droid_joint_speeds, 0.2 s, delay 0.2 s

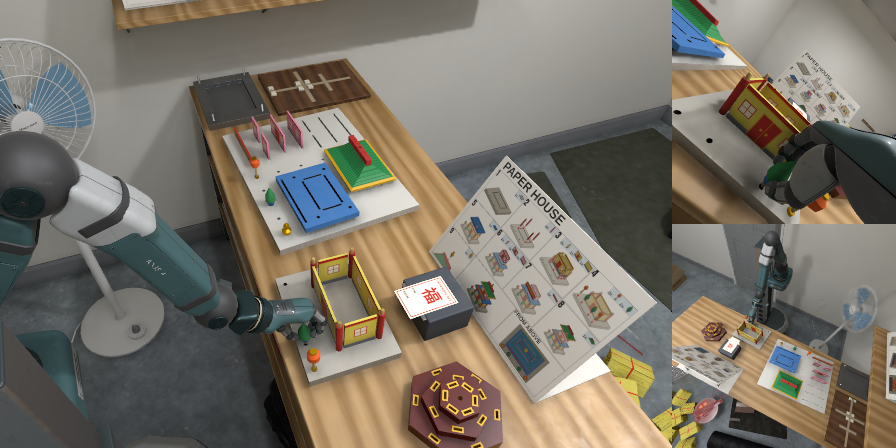R joints 98 30 130 -28 -1, 0 -505 68, -3 -19 -98, -14 -97 20, 21, tips 15 28 124, 24 64 125, 6 63 125. Torso joints 611. Base. Camera -499 -315 928, 62 -32 -72, -45 -89 1

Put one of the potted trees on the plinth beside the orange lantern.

[0.00, 0.04, -0.03, 0.01, -0.01, 0.93, 0.000, 0.000, 0.000, 0.000, 0.000, 0.000, 0.000, 0.000, 0.000, 0.000, 0.000, 0.000, 0.00]
